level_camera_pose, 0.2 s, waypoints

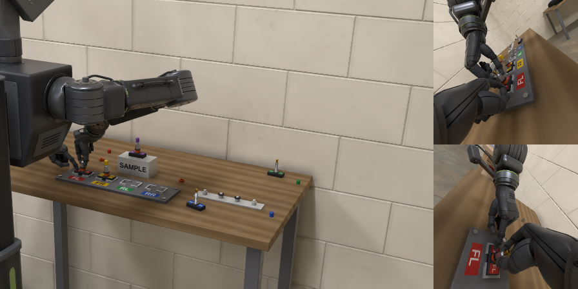R -404 652 1717, 1 100 0, -65 0 76, 5, tips 13 26 105, 13 51 106, 5 37 62, -8 34 55, -18 33 50. L -477 690 1732, 23 97 1, -97 23 -6, 0, tips 28 -66 79, 24 -92 102, 4 -34 54, -8 -32 50, -18 -32 46. Base. Camera 1567, 2 31 95, 100 -5 0
R399663679501600500435500576005t500500500i500500500m500500500r500500500l500500500 L381672683523597501403523494000t500500500i500500500m500500500r500500500l500500500 B500500500

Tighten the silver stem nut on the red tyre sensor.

R399663679501600500435500576000t502519494i503485493m500500497r500500498l500501498 L381673683521598501402521494000t500499500i499506502
